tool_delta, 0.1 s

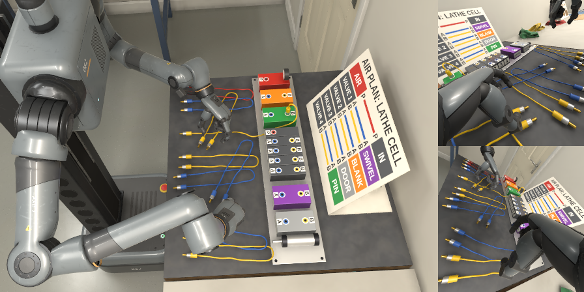R -30 1001 389, -1 100 0, 54 0 84, 39, tips 17 9 116, 27 84 117, 6 44 75, -13 40 67. L -66 1088 733, -17 89 -42, -89 4 46, 39, tips 16 -8 116, 27 -84 117, 6 -44 75, -13 -40 67. Base. Camera 1137, -4 84 54, 100 5 0

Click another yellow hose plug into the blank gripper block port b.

R500500500500500500501t500500500i500500500m500500500r500500500 L499506514500500500501t500500500i500501500m500499499r500500500 B500500500
